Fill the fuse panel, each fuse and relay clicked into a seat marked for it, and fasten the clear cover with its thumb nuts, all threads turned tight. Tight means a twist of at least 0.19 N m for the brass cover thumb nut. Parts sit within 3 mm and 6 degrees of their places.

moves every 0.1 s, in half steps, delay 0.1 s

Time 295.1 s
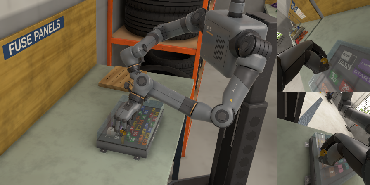C528 R517692612500600500558500419022t517527623i525565624m506566625r487540560e542635704 L495690535500600500571500571022t518474623i525437624m506435624r487460561e595665529

R496502501500604502500 L504504499500604498500
R496502503500604502500r500501498e573522536 L504504497502604500500m500506498r500499498
R494502503498604500500 L503504495502604500500
R494502503498604500500 L503502493500602500500
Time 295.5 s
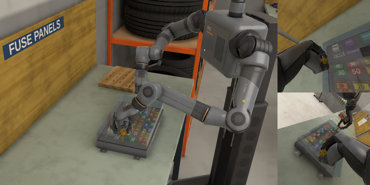C528 R518692612501600500485500401022t517527623i525565624m506566625r487541557e556636715 L495690535500600500600500501022t517474623i525437624m506435624r487459559e605659513

R496502503500604502500t500511497r500502499 L501504494500604498500r500499499
R494502503502606502500 L501504492500604498500
R494502503502606500500 L501502492500604500500
R495502505500606500500 L499502492502602500500r500499499e430464506
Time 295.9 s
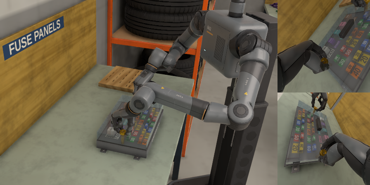C528 R517692612501600500420500441022t518527623i525566625m506566625r486543556e573654709 L496691535500600500572499430022t517473623i525437624m506434624r487458557e600646501

R495502505500606502500 L497502492502602500500
R497502505502604500500 L497502492500604500500
R497502505502604500500 L495502495500604500500
R497502505502602500500t499511498m500495498 L495502495500602498500
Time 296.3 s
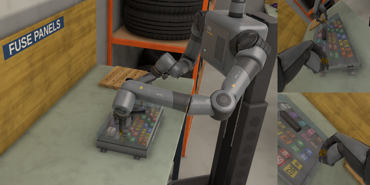C528 R517692612500600499401500515022t518527623i525565625m506564624r486543556e582670688 L496691534500600500503500400022t517473623i525436625m506434624r486457557e584639505

R499502504502588500500t500505499i500497499m500498499 L495502497500604500500
R498502502502566500500t500501500i500501500m500501500e515512410 L494500499500604500500
R499504504500540500500t501500500i500502500m500502500 L494500499498604500500t498491498
R498504502500516500500t501499499i500503500m500503500 L494500501498602500500t498492498
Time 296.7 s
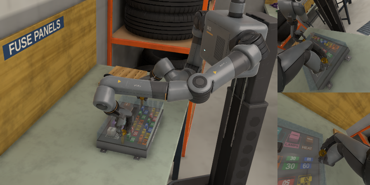C528 R517692612500600500426500567024t517525623i525566624m506565624r486543556e586675664 L496691533500600501433500426022t517473623i525436625m506434624r486457557e564629518

Rt501499500i500503500m500503500 L494498501498588498500t500497499i500503499m500503499
Rt500497500i500504500m500504500 L494498503498568498500t501500500i500499500m500499500e476478539
Rt500497500i500504500 L494498503500542500500t501501500i500498500
Ri500503500 L496500503500518500500t500501500i500498500m500498500
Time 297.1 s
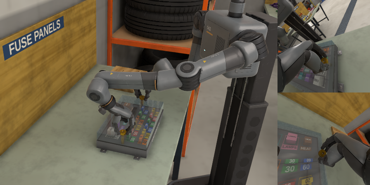C528 R517692613500600500429500570030t517522623i526570624m506568624r486543556e586675662 L495691533500600500403500475024t517474623i525435625m506432625r486457557e555624531

Rt501498500m500501500 L498500502t500502500i500499500m500498500
Rt501498500 Lt500504500i500497500m500496500
Li500497500
Lt500502500i500497500m500498500
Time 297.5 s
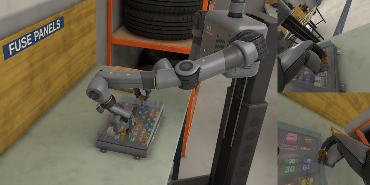C528 R517692613500600500429500570033t517521623i526571624m506570624r486543556e586675662 L495691533500600500402500479030t517476623i525432625m506429625r486457557e555623532

hold
L500500498i500498500r500501505
Lt500501500
Ri500501501 L500500498r500501505
Rt501499501 Lr500501505
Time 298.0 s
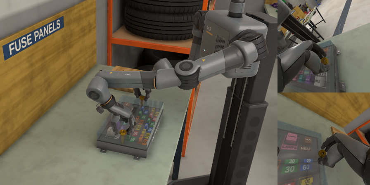C528 R517692613500600500429500570033t517521623i526571624m506570624r486543556e586675662 L495691533500600500402500479033t517478623i526429625m506428625r487458560e555623532

Lr500501505
R500502498500492500500 L500500500500494500500
R500502498500472500500 L500498500500474500500
R498500500500448500500t499500500 L500498500500452500500
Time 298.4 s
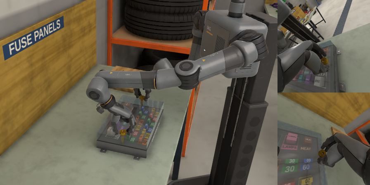C528 R517692613500600500428500569033t518521624i526571625m506570624r486543556e586675662 L495691533500600500403500477034t517478623i526428625m506428625r487460566e555623532

R500500500500422500500 L502500500500426502500e523508445
R500498500500404500500 L502500502500408502500
R502498500500398500500i500500499 L504498499500402500500
R502496498500396500500t500501499m500501500 L502498500500400500500
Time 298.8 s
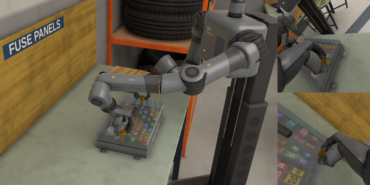C528 R516692613500600500403500523033t518521624i526572625m506570624r486543556e586673680 L495691533500600499427499432034t517478623i526428625m506428625r487460566e560625522

R502496498500394500500t500501500m500502501r500498504e472442610 L502498500500400502500
R502496498498396500500m500502500r500499505 L502498500500400502500
R502496500498396500500r500499505 L502500502500398502500
R502496500498396500500t499500500r500499506 L500500502500400502500e592520446
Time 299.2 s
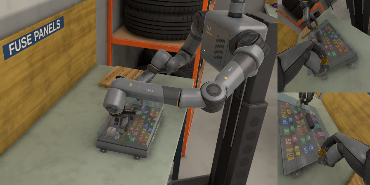C528 R517692612500600501415501447033t518522623i526572624m506571625r487542559e580661703 L496690533501600499494499400034t517478623i526428625m506428625r487460566e578633505

R500496498498396498500r500499505 L500500502501400504500
R498496498498396498500r500499504e410412534 L500502502501400504500
R498498500498396500500 L501502504500400502500
R498498500500398500500r500500501e420456483 L499502504500400502500
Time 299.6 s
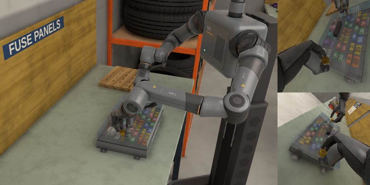C528 R517692612500600501477501403034t517522623i526572624m506572624r487541565e563643714 L496690533501600499565499424034t517478623i526428625m506428625r487460566e596636496

R498496500500398498500r500500501 L499502504499400504500e538554522
R500496498500396498500 L499502506499400504500t500497501i500505500m500504500
R500498498500396498500 L499500504498400502500t500496501i499506500m500505500
R502498498500396498500t500503500i500497500m500497500 L498502502498400502500t500496500i499506500m500505500
